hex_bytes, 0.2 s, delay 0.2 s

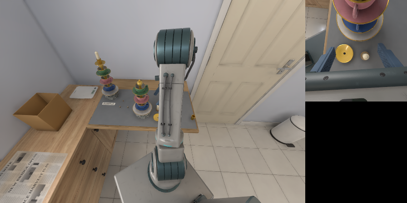R 29 557 536, -49 87 -7, -15 0 99, 86. Base. Head -31 48. Camera 1554, 0 74 67, 100 0 0

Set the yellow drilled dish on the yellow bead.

72173F92E7948108B8373800800800800800
